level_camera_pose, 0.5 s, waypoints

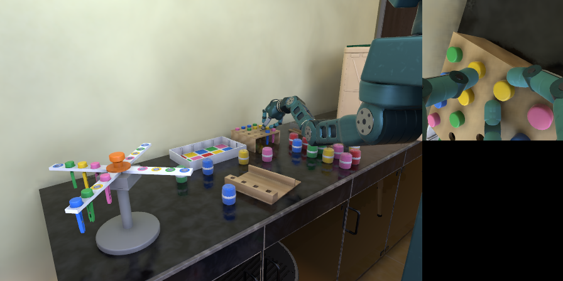R 270 379 1346, -28 77 57, 34 63 -70, 35, tips 0 -25 152, 22 13 153, -23 13 152. Base. Camera 475, -1 32 95, 100 4 0
R567595586472577557534563430035t500500500i500500500m500500500 B500500500

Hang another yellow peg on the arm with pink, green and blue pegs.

R567595586472578557534563430015t500508500i491495500m509495500 B500500501
